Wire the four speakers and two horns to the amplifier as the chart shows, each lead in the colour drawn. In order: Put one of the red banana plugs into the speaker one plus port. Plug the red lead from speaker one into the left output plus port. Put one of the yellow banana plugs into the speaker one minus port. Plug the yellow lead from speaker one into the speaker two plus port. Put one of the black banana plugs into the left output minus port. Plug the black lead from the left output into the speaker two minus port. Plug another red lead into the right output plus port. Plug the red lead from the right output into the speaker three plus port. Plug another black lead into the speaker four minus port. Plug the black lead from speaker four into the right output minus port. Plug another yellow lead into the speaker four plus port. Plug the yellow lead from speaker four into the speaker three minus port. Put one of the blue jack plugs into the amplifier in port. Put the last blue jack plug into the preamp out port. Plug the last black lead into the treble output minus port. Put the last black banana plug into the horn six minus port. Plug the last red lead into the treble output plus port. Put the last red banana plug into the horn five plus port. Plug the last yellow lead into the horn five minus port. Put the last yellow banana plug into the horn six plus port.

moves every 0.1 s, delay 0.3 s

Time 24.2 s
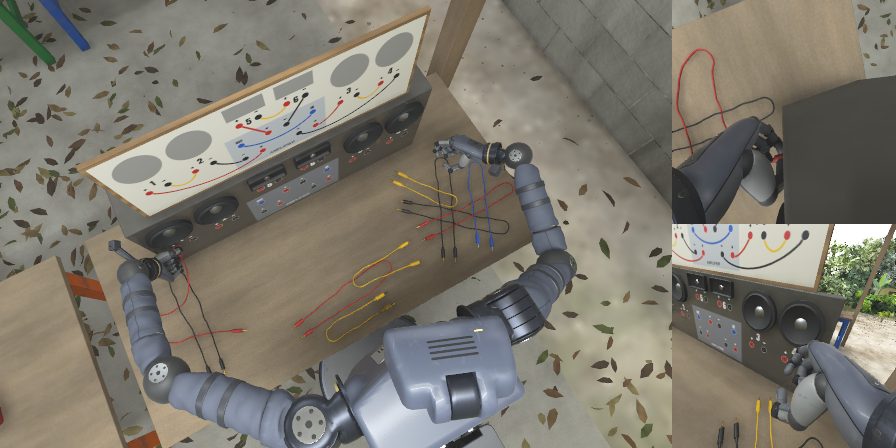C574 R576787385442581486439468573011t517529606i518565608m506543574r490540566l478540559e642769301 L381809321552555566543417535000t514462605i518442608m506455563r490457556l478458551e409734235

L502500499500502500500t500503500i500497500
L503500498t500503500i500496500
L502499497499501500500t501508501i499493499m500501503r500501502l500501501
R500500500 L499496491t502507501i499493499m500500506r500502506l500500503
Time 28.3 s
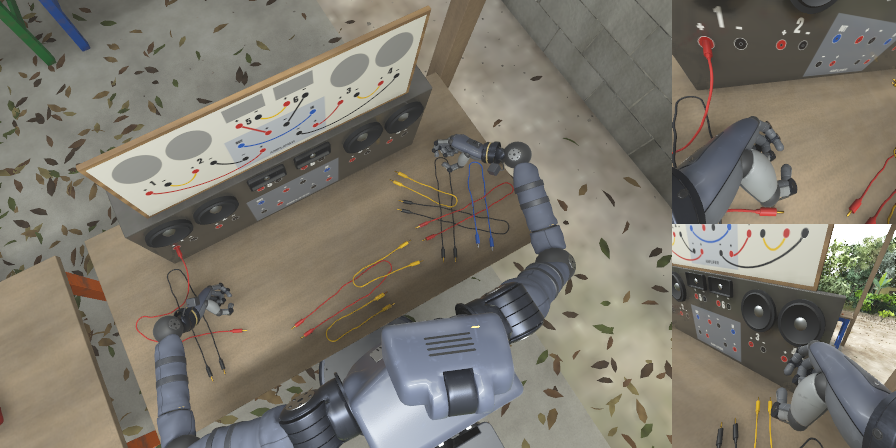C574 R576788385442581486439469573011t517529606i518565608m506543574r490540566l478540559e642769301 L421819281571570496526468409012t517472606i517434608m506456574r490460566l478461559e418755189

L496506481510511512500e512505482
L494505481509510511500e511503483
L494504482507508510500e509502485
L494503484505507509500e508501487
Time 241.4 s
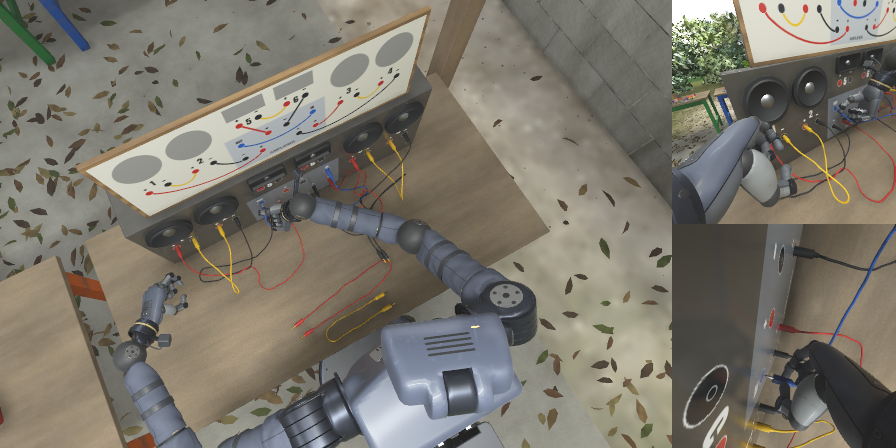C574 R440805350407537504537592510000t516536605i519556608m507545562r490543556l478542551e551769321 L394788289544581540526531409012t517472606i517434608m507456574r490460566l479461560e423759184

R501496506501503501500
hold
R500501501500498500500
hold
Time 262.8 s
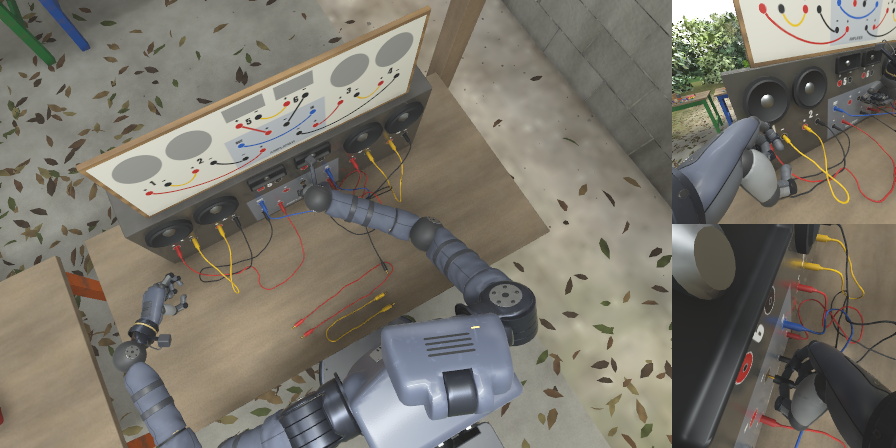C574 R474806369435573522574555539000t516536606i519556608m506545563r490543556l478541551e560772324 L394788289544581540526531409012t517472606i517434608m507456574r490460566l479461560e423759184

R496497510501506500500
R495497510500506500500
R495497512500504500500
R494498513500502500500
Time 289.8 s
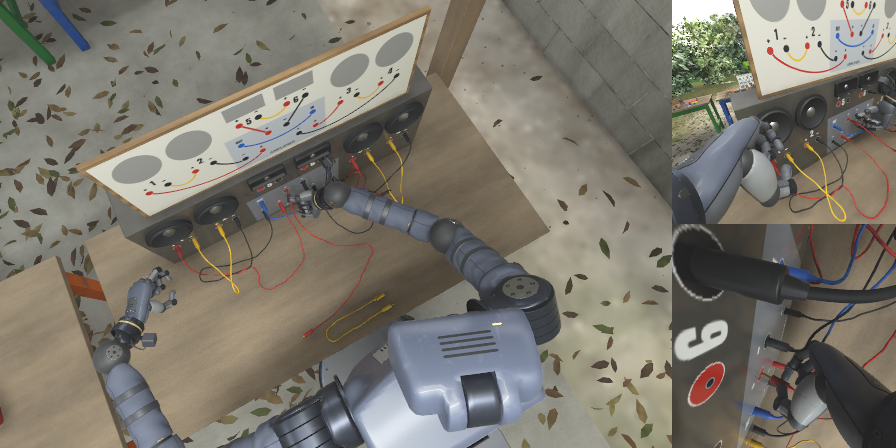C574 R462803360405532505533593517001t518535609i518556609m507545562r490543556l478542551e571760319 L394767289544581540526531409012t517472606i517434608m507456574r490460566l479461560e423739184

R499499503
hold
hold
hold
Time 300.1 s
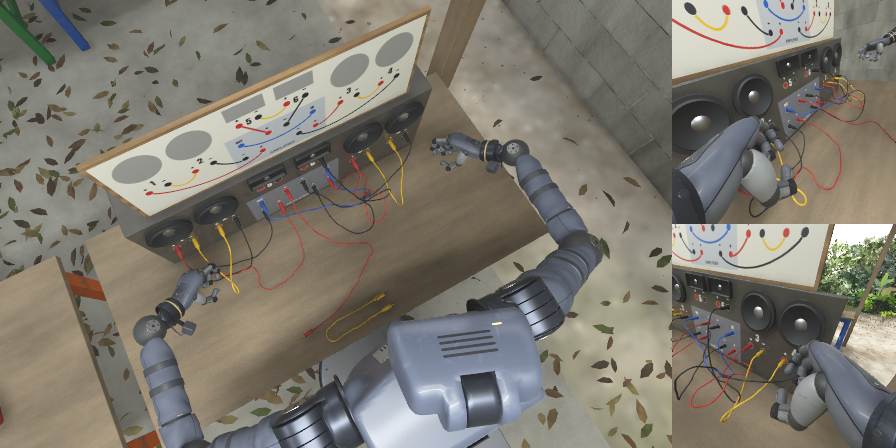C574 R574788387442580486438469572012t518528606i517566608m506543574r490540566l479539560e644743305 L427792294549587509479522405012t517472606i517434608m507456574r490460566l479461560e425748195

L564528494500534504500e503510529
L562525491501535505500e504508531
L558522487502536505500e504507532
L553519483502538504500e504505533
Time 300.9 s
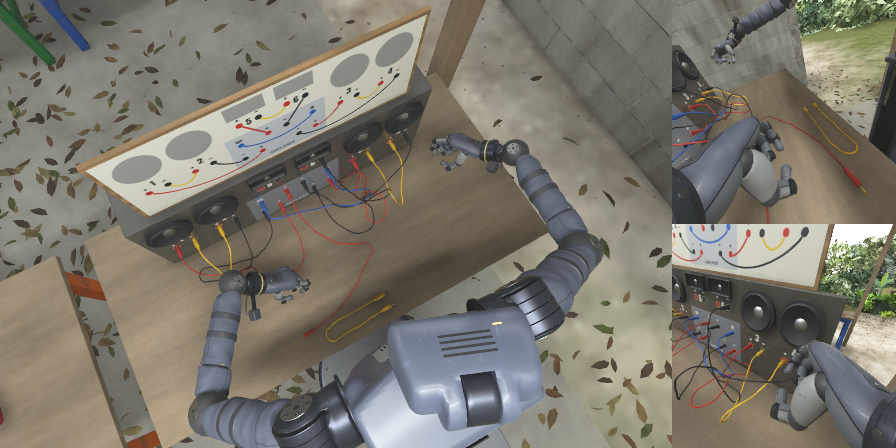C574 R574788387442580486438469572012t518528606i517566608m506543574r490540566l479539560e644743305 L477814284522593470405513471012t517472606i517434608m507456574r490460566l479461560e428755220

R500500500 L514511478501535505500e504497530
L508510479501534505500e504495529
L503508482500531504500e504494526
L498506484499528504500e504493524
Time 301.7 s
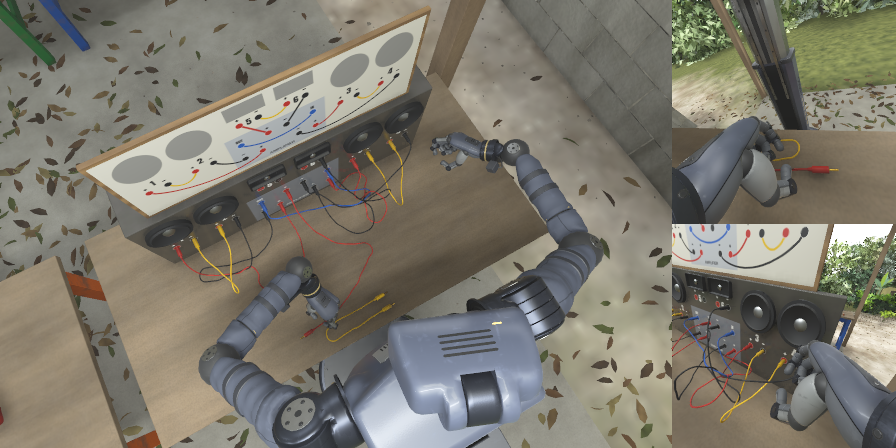C574 R574788387442580486438469572012t518528606i517566608m506543574r490540566l479539560e644743305 L485823268480594471421502561012t517472606i517434608m507456574r490460566l479461560e432752244

L493501496499511502500e502496509
L495501497499507502500e501497506
L497500498499504501500
hold
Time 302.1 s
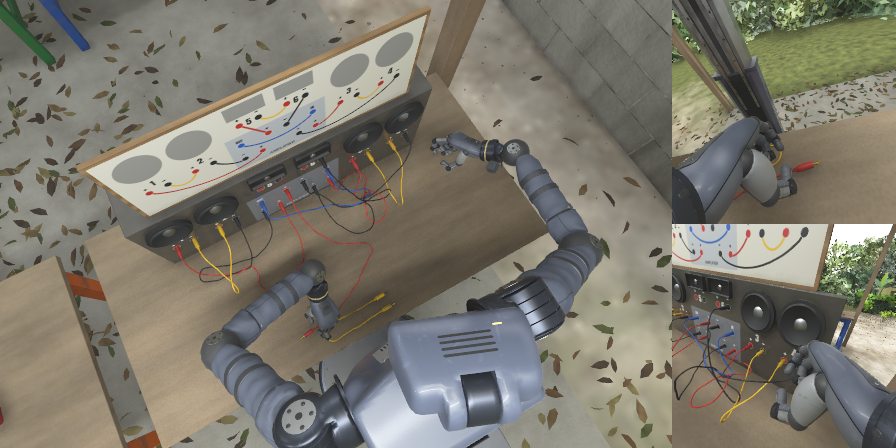C574 R574788387442580485438469572012t518528606i517566608m506543574r490540566l479539560e644743305 L481824265468592476441500580012t517472606i517434608m507456574r490460566l479461560e433749250

L500500500
hold
hold
L499507499
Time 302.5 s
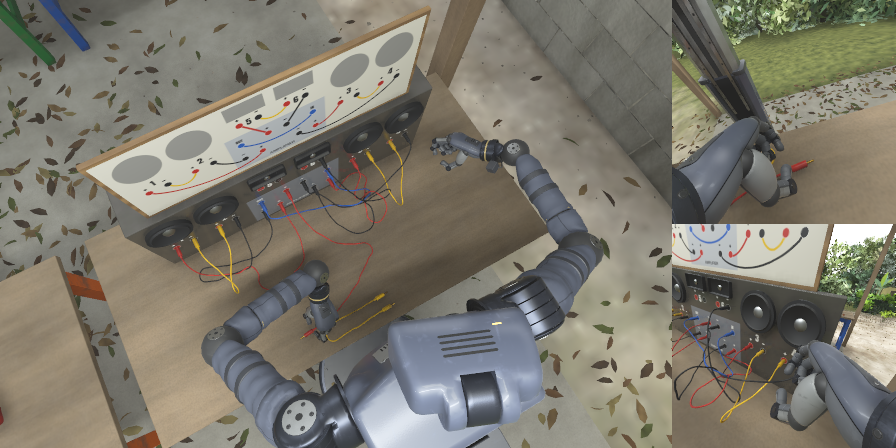C574 R574788387442580485438469572012t518528606i517566608m506543574r490540566l479539560e644743305 L480824264467591477444500583012t517472606i517434608m507456574r490460566l479461560e433749251

L497514498501499500500
L496517497
L496517497
L496521496
L495524496
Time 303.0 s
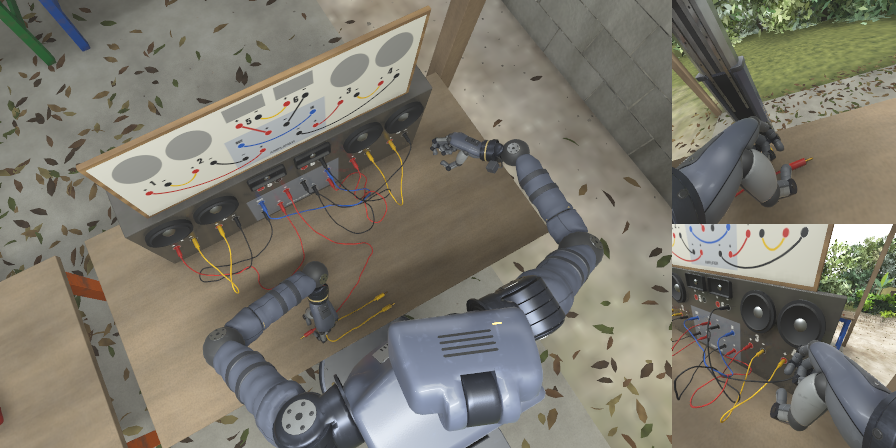C574 R574788387442580486438469572012t518528606i517566608m506543574r490540566l479539560e644743305 L479830264467591477443500582012t517472606i517434608m507456574r490460566l479461560e434751250

L497519497500499500500
L499511499
L500506501
L500503500
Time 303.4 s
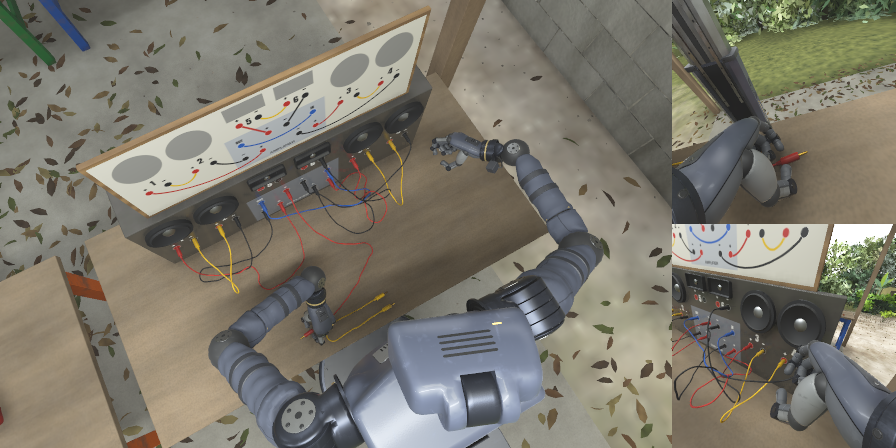C574 R574788387442580486438469572012t518528606i517566608m506543574r490540566l479539560e644743305 L478838262467591476442500582012t517472606i517434608m507456574r490460566l479461560e437754249

L500501500
hold
hold
Lt501495500i501505500
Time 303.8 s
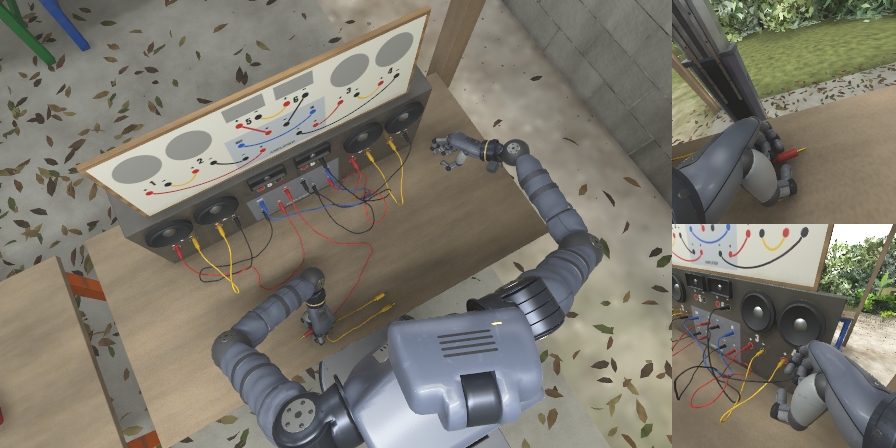C574 R574788387442580486438469572012t518528606i517566608m506543574r490540566l479539560e644743305 L478840262467591477442500582012t517472606i517434608m507456574r490460566l479461560e438754249

L500499500
Li501505500
Lt500498500i501505500
Li500505500
Lt499498500i500505500
Lt499500500i500501500
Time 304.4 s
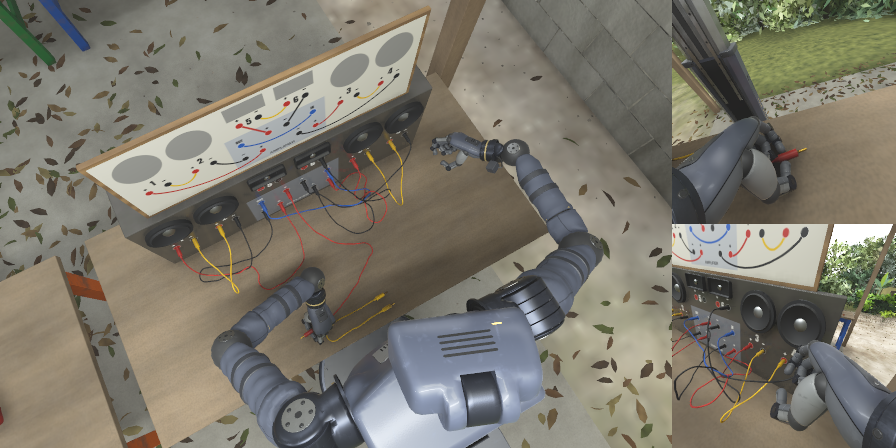C574 R574788387442580485438469572012t518528606i517566608m506543574r490540566l479539560e644743305 L478840262467591477442500582003t518467606i519441608m507456574r490460566l479461560e438754249

Lt501492495i502509494m500500499r500500499l500500499
Lt503482489i504517488m500500497r500500497l501500497
Lt504476483i505522482
Lt503477485i505521483m500500497r500500497
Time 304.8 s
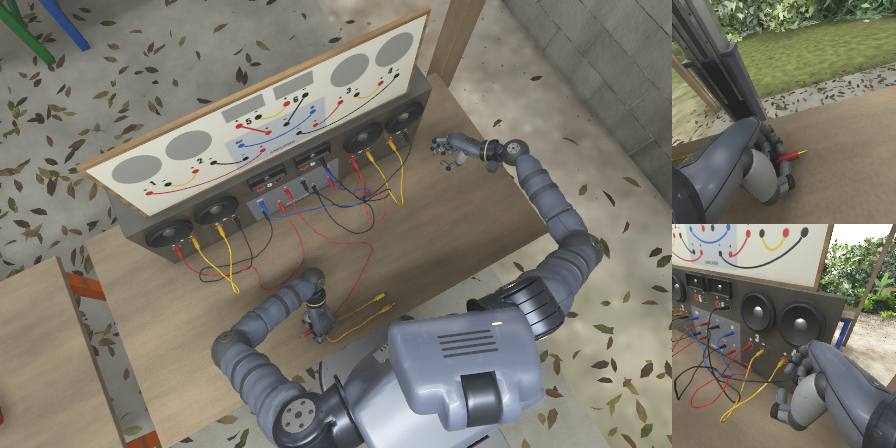C574 R574788387442580486438469572012t518528606i517566608m506543574r490540566l479539560e644743305 L478840262467591477442500582001t517466606i519444608m507456574r490460566l478461560e438754249

Li505522484m500500497r500500497l501500497
Lt502481489i504519488m500500497
Lt501486492i503515491m500500497r500500497
Lt500489494i502512493m500500497r500500497l500500498
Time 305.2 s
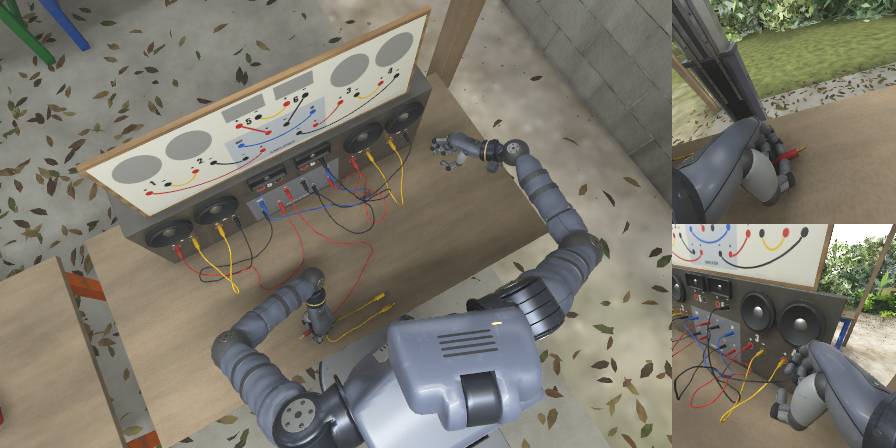C574 R574788387442580485438469572012t518528606i517566608m506543574r490540566l479539560e644743305 L478840262467591477442500581000t518464605i519444608m507456570r490460562l479461556e438754249

Lm500500497l500500498
Lt501489494m500500497r500499497l500500498
hold
Lm500499497l500499499
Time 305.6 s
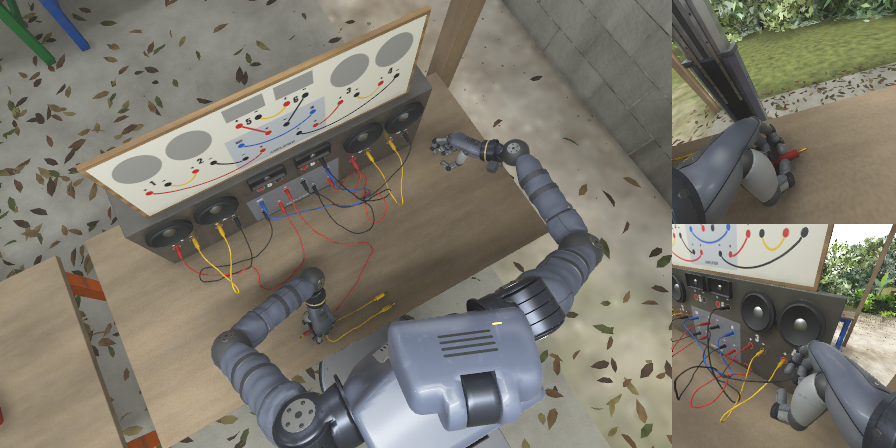C574 R574788387442580486438469572012t518528606i517566608m506543574r490540566l479539560e644743305 L478840262467591477442500582000t518465606i522444608m507456566r490460559l479461553e438754249

L500497499
L500490500500499500500t502488493r499499499
L499483502501492501500
L498479504502483502500r500498499l500499499
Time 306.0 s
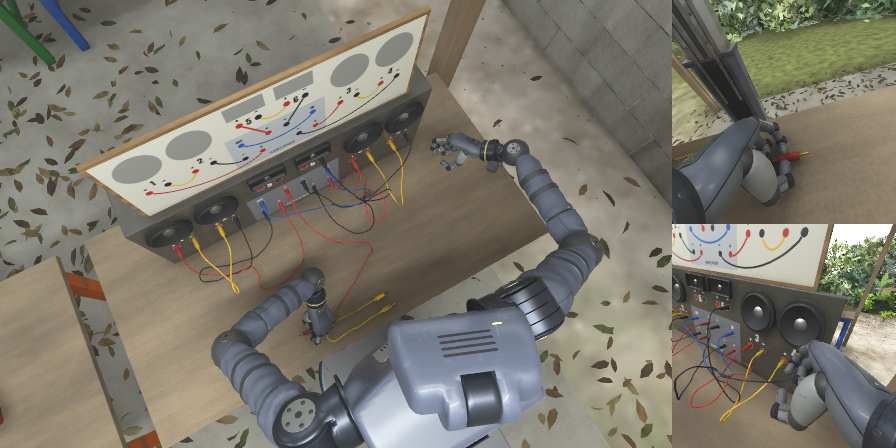C574 R574788387442580485438469572012t518528606i517566608m506543574r490540566l479539560e644743305 L478839262467591477442500581001t517465607i523445608m507455563r490459557l479460552e437754249

L498477506503475503500
L497477508504469505500
L497479509504466507500e480486481
L497480510503466509500t503486492i499513491l500499500
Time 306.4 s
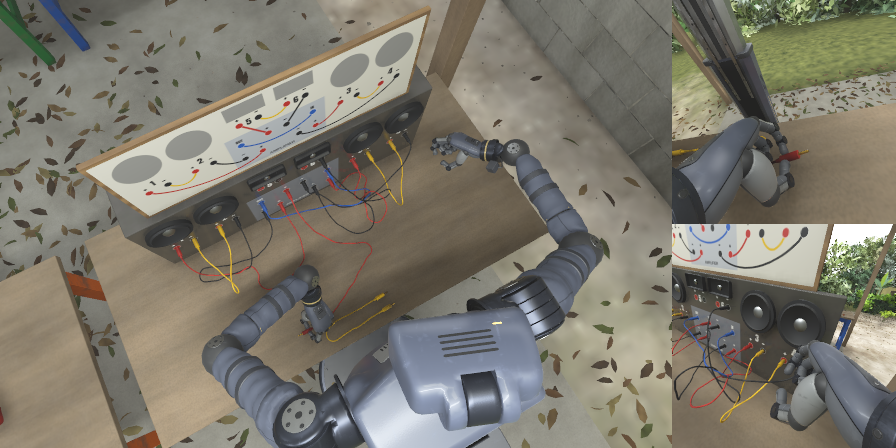C574 R574788387442580485438469572012t518528606i517566608m506543574r490540566l479539560e644743305 L477831264470591472425496566000t517465606i523445608m507455562r490458556l478459551e431751244

L496480512502467510500t504487493i499512492
L496481512501468511500t503488493
L496481513500468512500i502511493
L496481514498469512500
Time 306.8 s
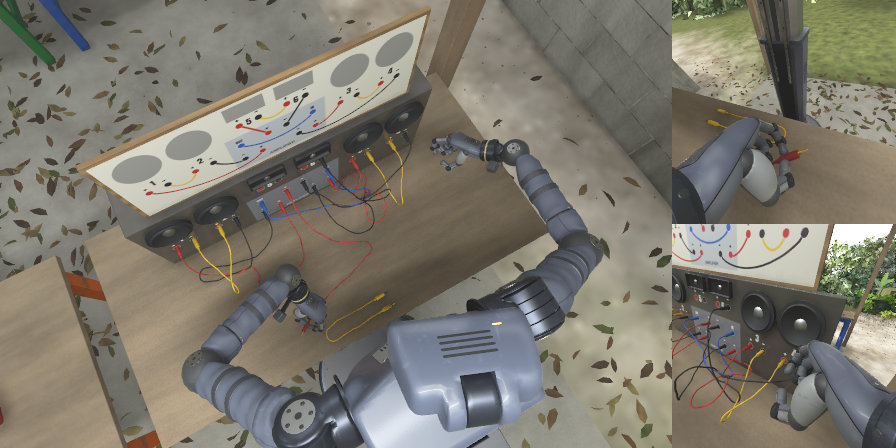C574 R574788387442580485438469572012t518528606i517566608m506543574r490540566l479539560e644743305 L476821268475589463404482522000t518465606i519445608m507455562r490457556l478458551e423745236

L495482515496469512500
L495482515495469512500
L494482516494468511500
L494482516493468510500
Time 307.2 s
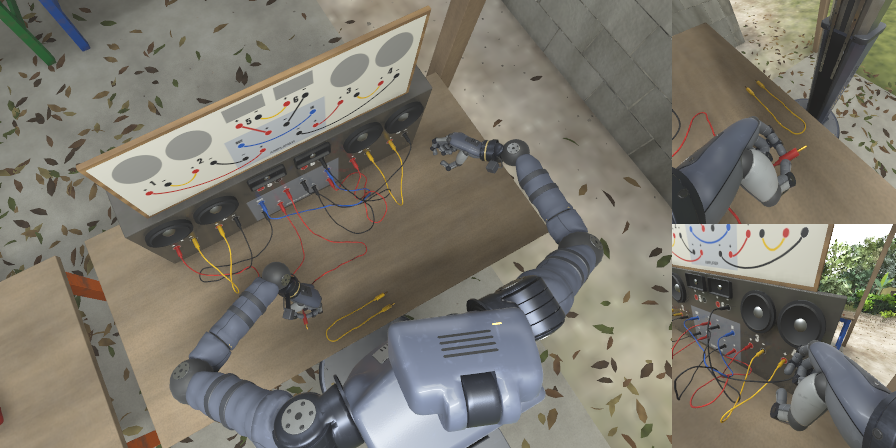C574 R574788387442580486438469572012t518528606i517566608m506543574r490540566l479539560e644743305 L474812274481583448411463473001t519465606i519445608m507455562r490457556l478458551e420741233

L495482517493468509500
L495482518492468508500e496491504
L494483518492467506500e495491503
L494484518493466504500
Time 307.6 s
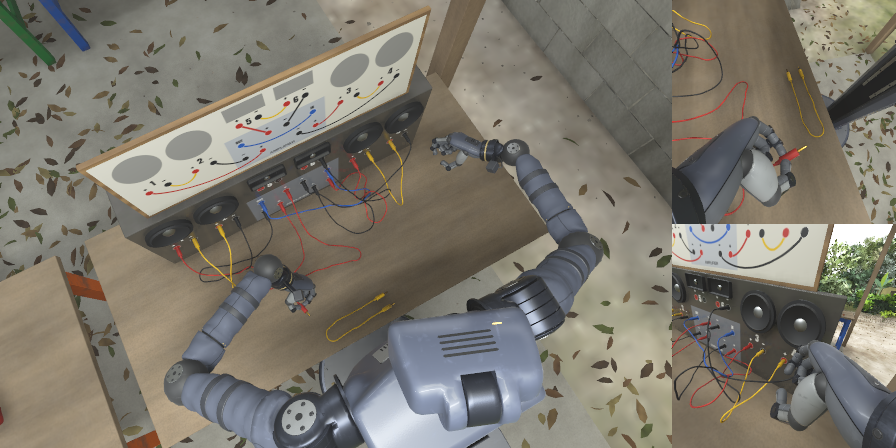C574 R574788387442580486438469572012t518528606i517566608m506543574r490540566l479539560e644743305 L473805280495577436435449444001t519465606i519445608m507455562r490457556l478458551e418739233

L494484518494466502500
L494484518495466501500
L495485519497466501500
L495486518499466501500
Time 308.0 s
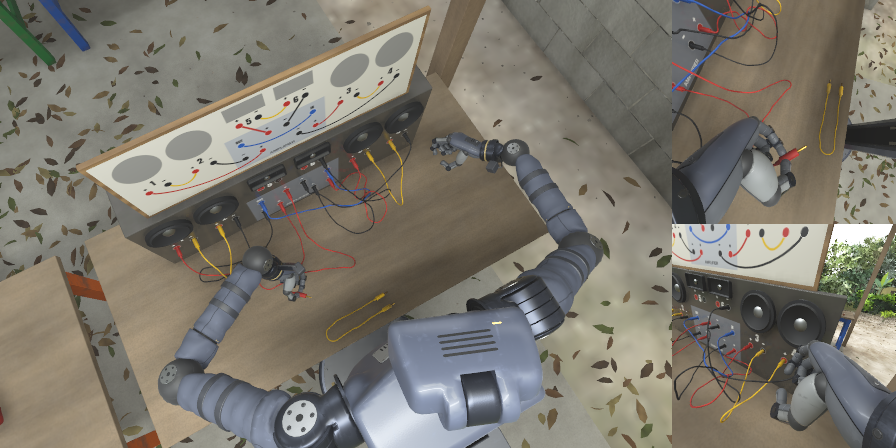C574 R574788387442580485438469572012t518528606i517566608m506543574r490540566l479539560e644744305 L471797289528569434476438425001t519465606i519445608m507455562r490457556l478458551e416735232

L495487518501466501500
L495488518502466501500
L495489517503467502500
L495491516504468503500e497496489
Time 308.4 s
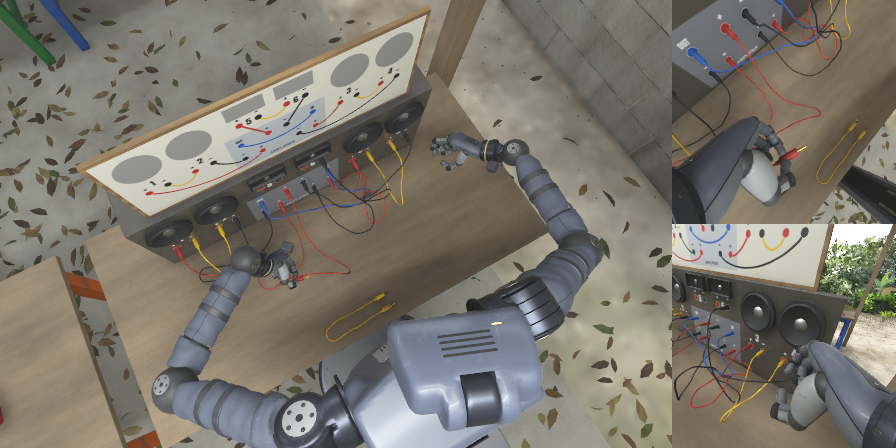C574 R574788387442580485438469572012t518528606i517566608m506543574r490540566l479539560e644743305 L470791298556569455516437424001t519465606i519445608m507455562r490457556l478458551e414734228

L496492516505469504500e498497493
L496492516505470505500
L497493517504470506500
L496493518504469506500
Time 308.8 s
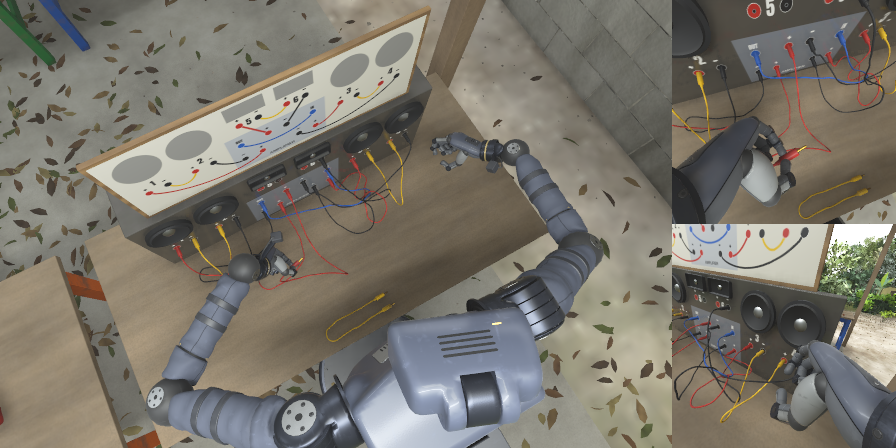C574 R574788387442580486438469572012t518528606i517566608m506543574r490540566l479539560e644743305 L468787306566574485549443434001t519465606i519445608m507455562r490457556l478458551e413732223

L496494518503469507500t501487493i503513492
L496495519502468508500t500488494i502511493
L495495520501467507500t501486492i503514491
L494495521500466507500t501483490i503516488
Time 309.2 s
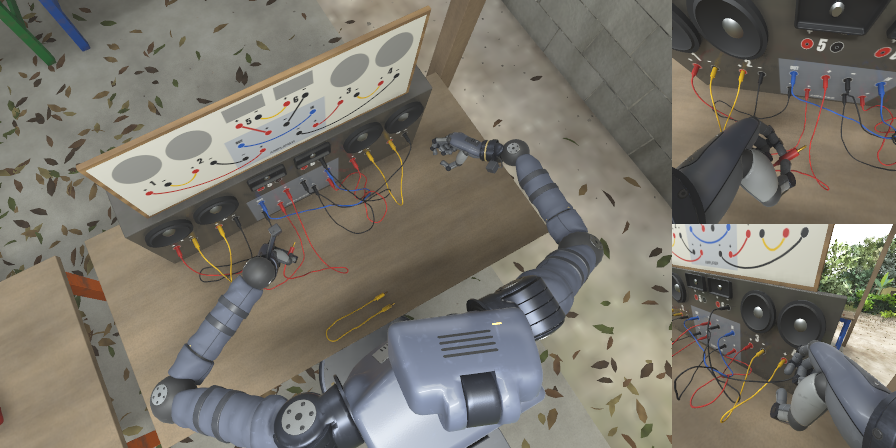C574 R574788387442580486438469572012t518528606i517566608m506543574r490540566l479539560e644743305 L466785314558579518578452460001t519465606i519445608m507455562r490457556l478458551e415736227

L493496523499465506500t502481488i501518486e521511540
L493496524498465504500t503479486i504520484
L490497528498466502500t503479487i504520485
L487497533499468501500
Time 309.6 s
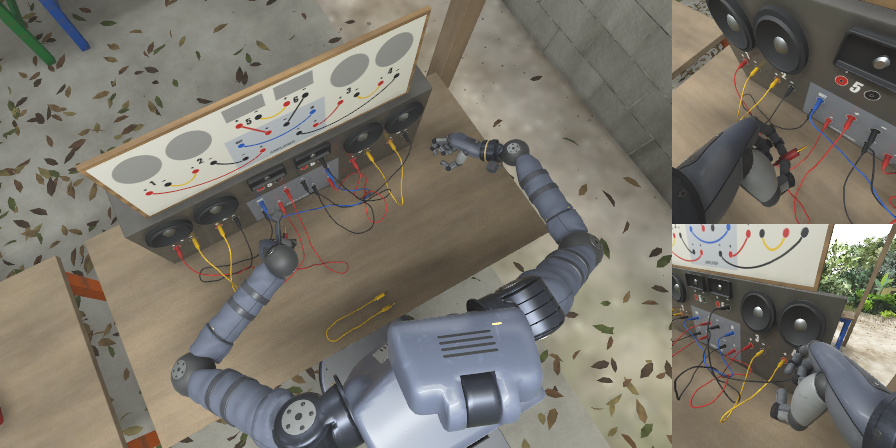C574 R574788387442580486438469572012t518528606i517566608m506543574r490540566l479539560e644743305 L462783326531584544592462510000t518465606i519445608m507455562r490457556l478458551e423742241

L484498538500475500500t502483490i504517488r499499499
L482499540500486500500t501488494i503513491m500500499l500500499e516490531
L483500534500494500500t501486492i503515489
L488501523t502483490i504517487
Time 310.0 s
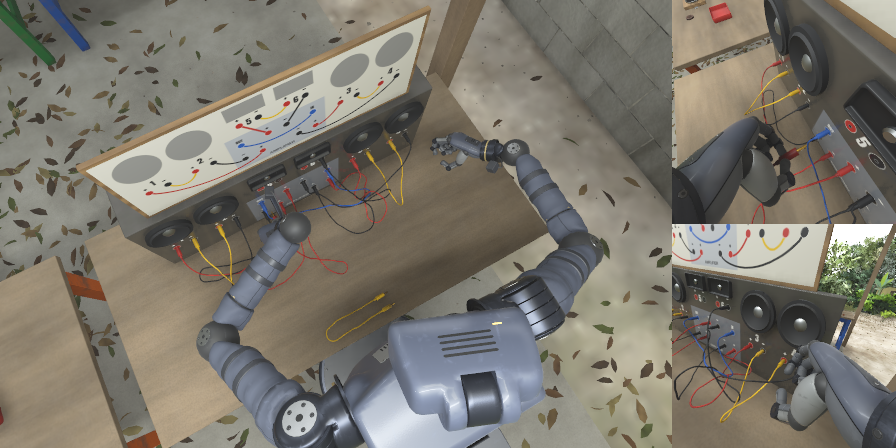C574 R574788387442580486438469572012t518528606i517566608m506543574r490540566l479539560e644743305 L456782339511585551581463545000t519464606i519445608m507455562r490457556l478458551e434744258

L493501511t502480488i505519486m500500501l501500501
Lt502481488
L499499500t501485491i503515489m500499500l501500500
Lt501489494i503512492l500500499
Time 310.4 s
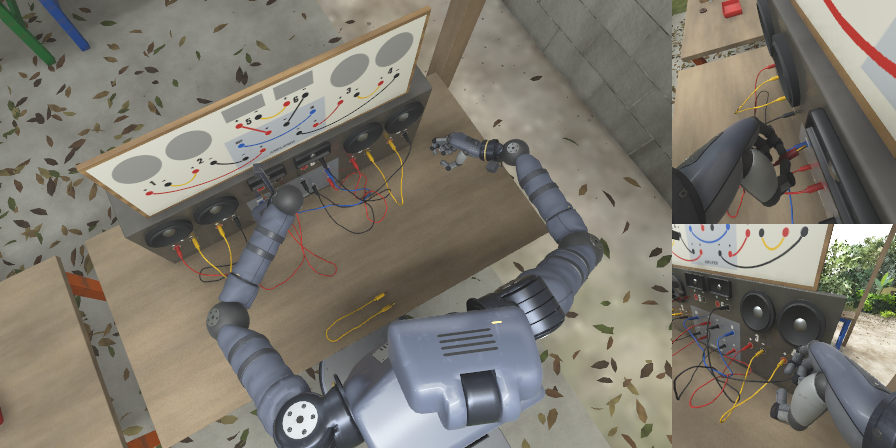C574 R574788387442580485438469572012t518528606i517566608m506543574r490540566l479539560e644743305 L451782350509586551578463549000t519465606i519445608m507455562r490456555l478458550e438741265

Lt501490495m500500499
Lm500501500l500500501
hold
hold
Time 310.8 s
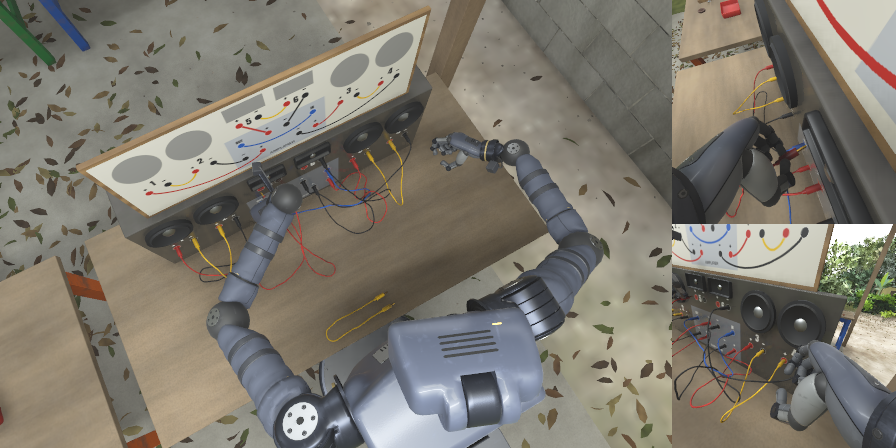C574 R574788387442580485438469572012t518528606i517566608m506543574r490540566l479539560e644743305 L451782350509585551579463549001t519465606i519445608m507454562r490456555l478458550e438741265

hold
hold
L500500500500501500500
L501501502501503500500
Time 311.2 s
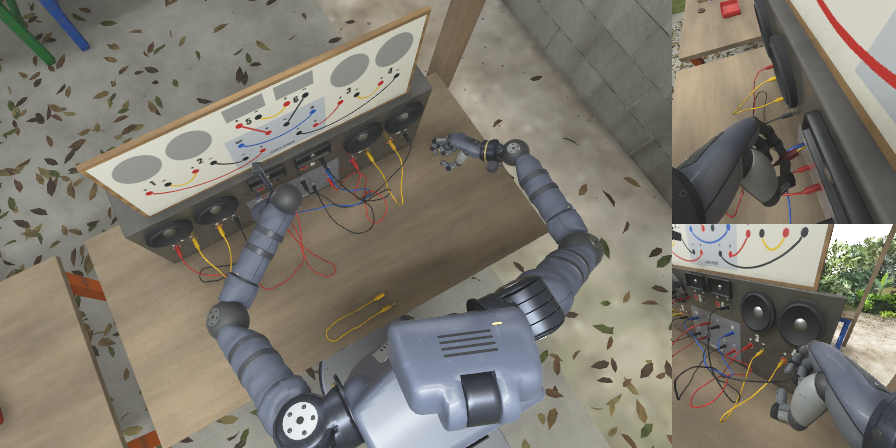C574 R574788387442580486438469572012t518528606i517566608m506543574r490540566l479539560e644743305 L451782350509585551579463549000t519465606i519445608m507455562r489456555l478458551e438741265

L501502503502505501500
L499502504501504501500
L498501505
L497499505
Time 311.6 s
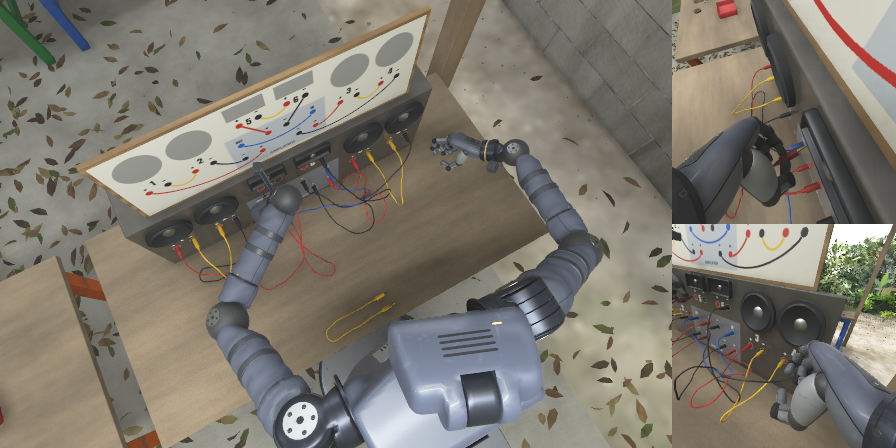C574 R574788387442580485438469572012t518528606i517566608m506543574r490540566l479539560e644743305 L451782350510585552581462545000t519465606i519445608m507455562r489456555l478458551e437741264

L497499505501500500500
L497498504
L496497502502499501500
L496495501
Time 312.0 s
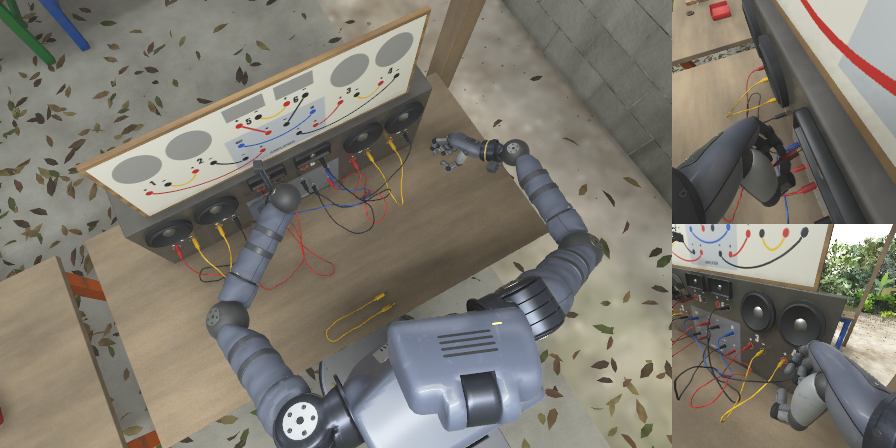C574 R574788387442580485438469572012t518528606i517566608m506543574r490540566l479539560e644743305 L450783353511584552582462544000t519465606i519445608m507455562r489456555l478458551e437741265

L497497501501499501500t500486493i503514490m500500501r500500501
Lt501483491i504517488
Lt502481489i505519486
Lt503479486i505521483
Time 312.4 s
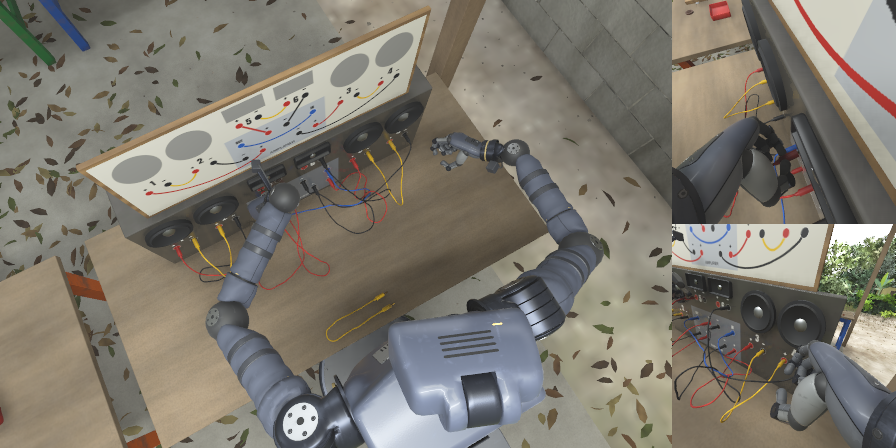C574 R574788387442580486438469572012t518528606i517566608m506543574r490540566l479539560e644743305 L449781353509584554581463544001t518465606i519444608m507455562r490456556l478458551e437740265

Lt503477485i505522481
Lt504476484i506523480
L499499502501500500500t504472480i507526476
L498497503501498500500t504471478i507527474
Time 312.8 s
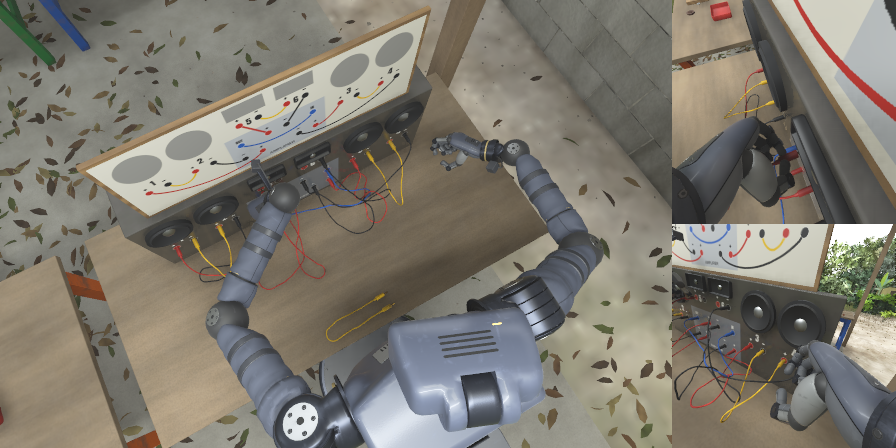C574 R574788387442580486438469572012t518528606i517566608m506543574r490540566l479539560e644743305 L449781353509584554581463544000t517465606i519444609m507455563r490456556l478458551e437740265

L497496505501496501500t505471478
L496496507501495501500i508528473
L495498507501495501500
L494497508501495500500i508529472
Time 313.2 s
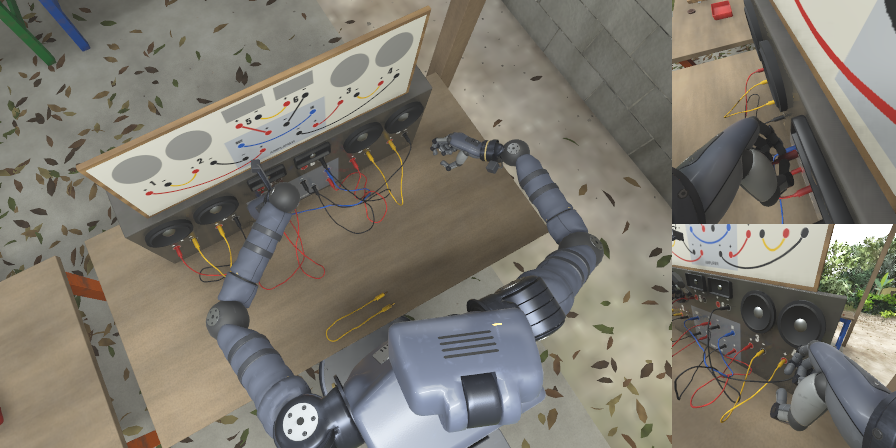C574 R574788387442580486438469572012t518528606i517566608m506543574r490540566l479539560e644743305 L449781354507583555580463546000t517463606i518443609m507455563r490456556l478458551e438740266

L493497510500496500500
L492497510
L494498509
L494498508501499500500t507474478i508530474
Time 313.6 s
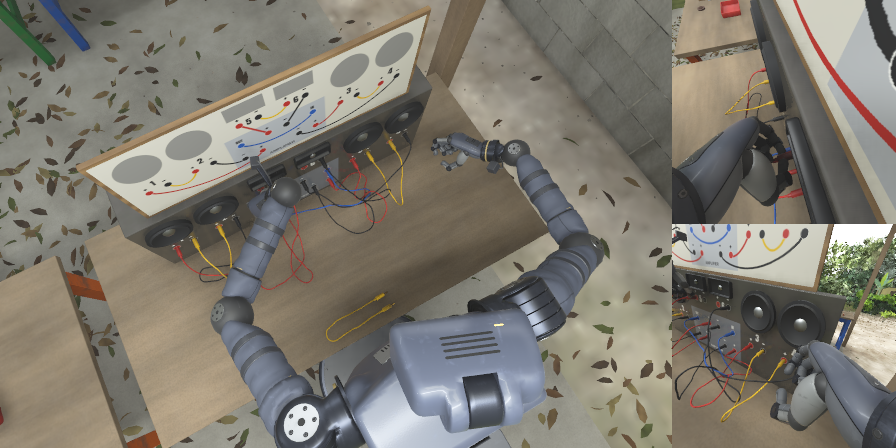C574 R575787386442580486438468572012t518528606i517566608m506543574r490540566l479539560e644743305 L448781356504584555577463552000t515462606i518442609m507455563r490456556l478458551e440740268

hold
hold
L494498507
L495498506t505482488i505522485
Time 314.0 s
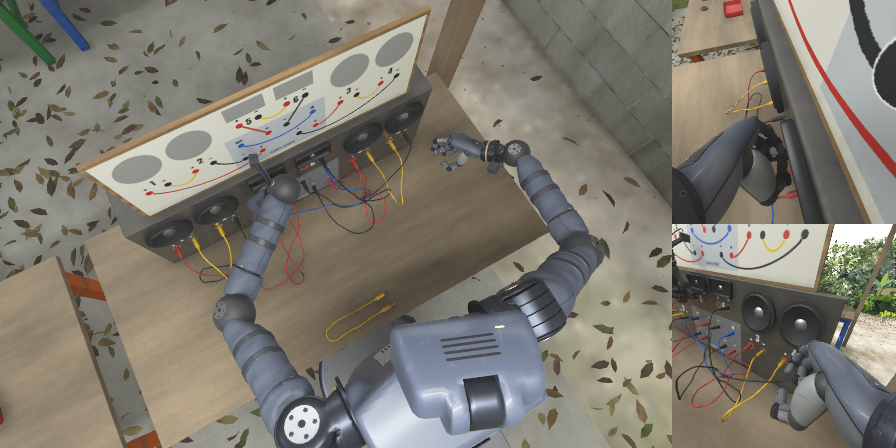C574 R575787386442580486438468572012t518528606i517566608m506543574r490540566l479539560e644743305 L448781356504584555577463552000t515462605i518441609m507455563r490456556l478458551e441739269

L497498503501501500500t501495497i501506497
L499499501500503500500t500501500i500499500
L500499499500503500500t500503500i500498500e495498497
L502500497500503500500t500504500i499496500e495498498
Lt501506500i500495500m500500501r500501501l500500501
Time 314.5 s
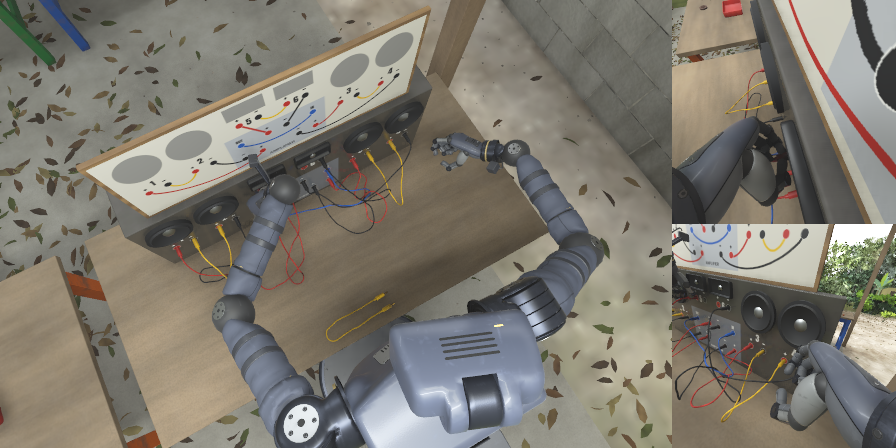C574 R574788387442580486438469572012t518528606i517566608m506543574r490540566l479539560e644743305 L447780356505583555578462551000t514462605i518441609m507455563r490456556l478458551e440739268

L503499496t502507501i499493499m500501505r500502504l501502503
L503494491i499497499m500500506r500503506l501502505
L506492483499502500500t502503501i500499499m499500506r500501504l501501503
L515491472499508502500m499500506r500500504l500500502
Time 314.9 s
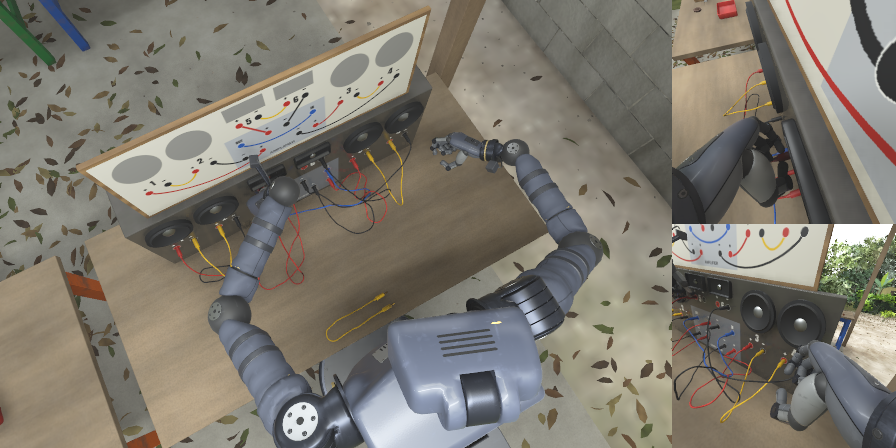C574 R574788387442580485438469572012t518528606i517566608m506543574r490540566l479539560e644743305 L448780355506583555579462548008t515468605i518435609m507455564r490457557l478458552e439739267

L524494462498514503500r500500503l500500502e485505479
L531500458497519505500m500501504r500500502e485505477
L535507458497522506500m500500502r500500502e489507479
L539514459497523506500m500500501l501500501e493509481
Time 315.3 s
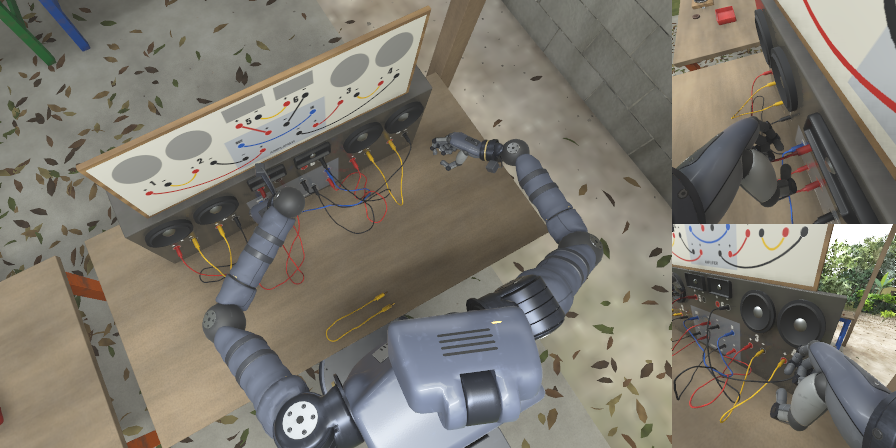C574 R574788387442580485438469572012t518528606i517566608m506543574r490540566l479539560e644743305 L455777344510584553585465540011t517471606i518434608m506456572r490459563l478460556e434741261

L540518461498522505500l501500501e497510484
L541521463499521505500r500501501e501511487
L542522463499520505500l500501501e504512490
L543523464500519505500e508513493
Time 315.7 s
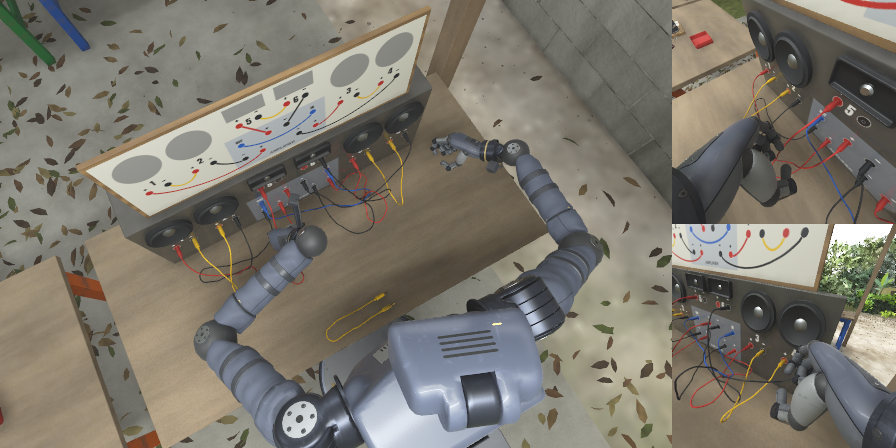C574 R574788387442580485438469572012t518528606i517566608m506543574r490540566l479539560e644743305 L471782326518587545596474511011t517471606i518434608m506456574r490459565l478460558e431744252

L543526465500519505500e510514495
L542527466500519505500l501500501e512514497
L542528467501519505500e514515498
L542529467501519505500e517516499
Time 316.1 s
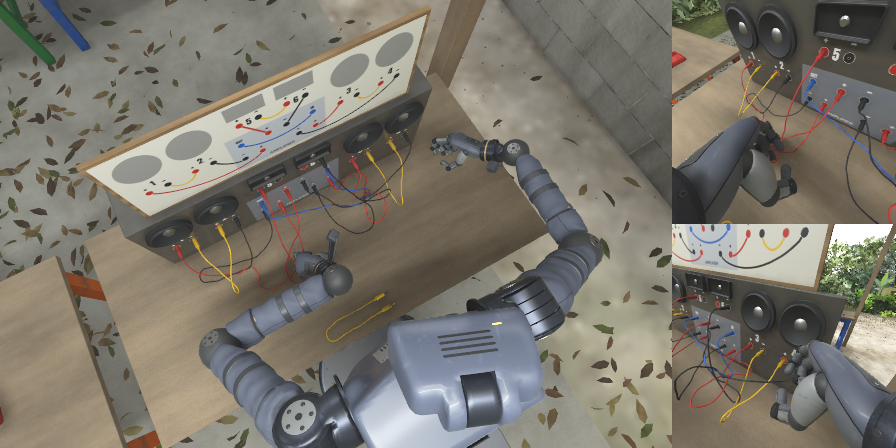C574 R574788387442580485438469572012t518528606i517566608m506543574r490540566l479539560e644743305 L490792310524589539597482482011t517472606i518434608m506456574r490460566l478461559e434750249

L541530468501519505500e518515500
L541531469502520505500e519515501
L540532470503521505500e520517496
L539533471503522505500e520519489
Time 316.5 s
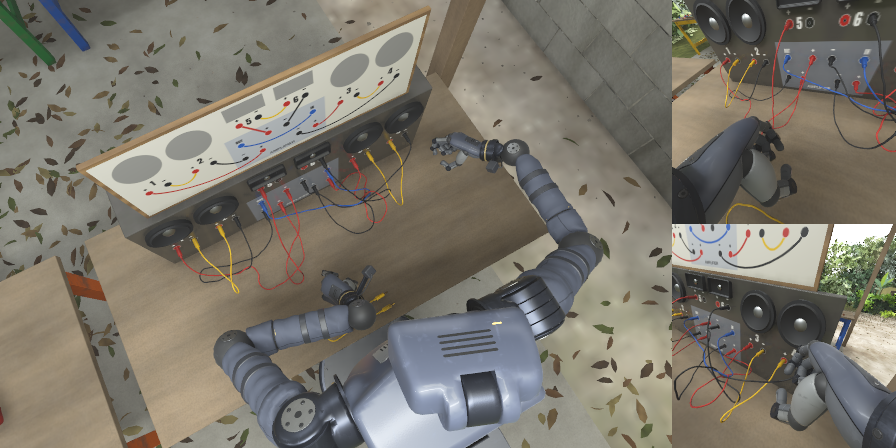C574 R574788387442580486438469572012t518528606i517566608m506543574r490540566l479539560e644743305 L510807294527591533587491452011t517472606i518434608m506456574r490460566l479461560e441757249

L537533473503524505500
L533533476504525504500e513513489
L527530481505523503500e510510489
L517524487503515502500
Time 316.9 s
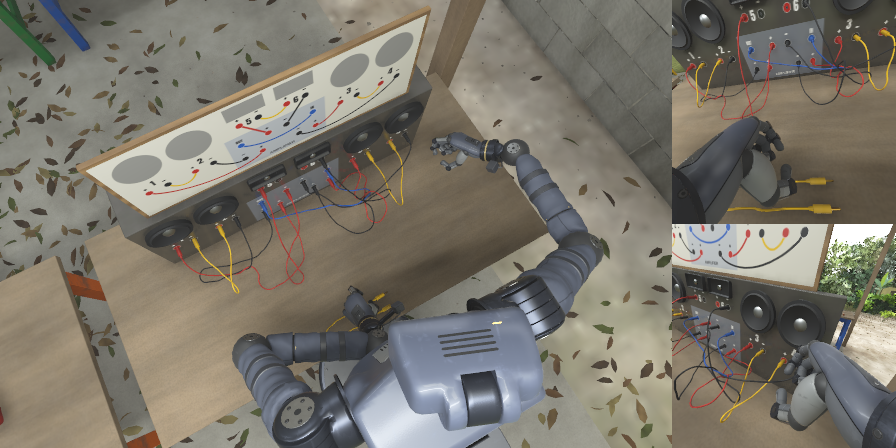C574 R574788387442580486438469572012t518528606i517566608m506543574r490540566l479539560e644743305 L525819283530591528570499428011t517472606i518434608m506456574r490460566l479461560e450764246

L508516494501507501500
L503508498
hold
hold
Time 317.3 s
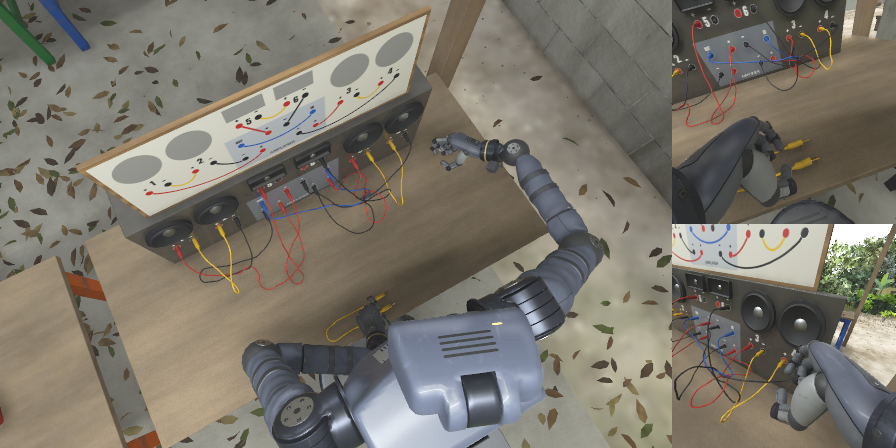C574 R574788387442580486438469572012t518528606i517566608m506543574r490540566l479539560e644743305 L534830277532591525550506414011t517472606i518434608m506456574r490460566l479461560e453767243

hold
L499500500
hold
L499500500
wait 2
L504507503
